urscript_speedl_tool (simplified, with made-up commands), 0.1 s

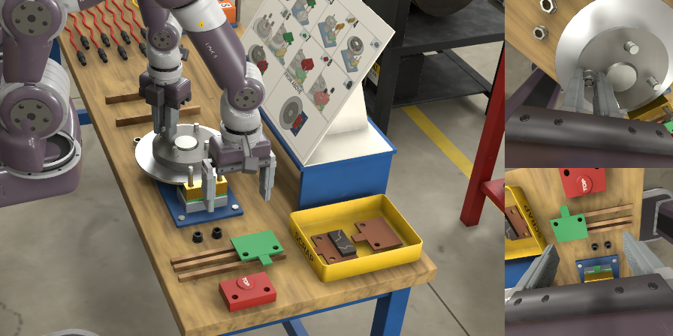R 24 909 1154, 0 100 0, -93 0 -36, 94. L -126 968 1446, 0 100 0, 87 0 -50, 18. Base. Camera 1070, 3 59 81, 100 -6 0

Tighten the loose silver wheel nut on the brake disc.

right: speedl(in_tool([0.000, 0.000, 0.000, 0.00, 0.00, 0.00]), a=5)
right: rq_move(1)
left: speedl(in_tool([0.000, 0.000, 0.000, 0.00, 0.00, 2.06]), a=5)
left: rq_move(254)
set_base([0.000, 0.000, 0.00])
